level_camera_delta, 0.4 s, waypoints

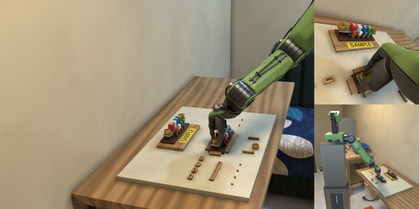R 175 600 1281, -7 100 2, -33 -4 94, 12, tips 14 28 124, 15 65 125, 7 45 63, -10 43 56. Base. Camera 1491, -2 34 94, 100 5 0

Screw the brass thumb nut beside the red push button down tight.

R498500501505400492505t500497500i500503500m500500500r500500500 B500500500
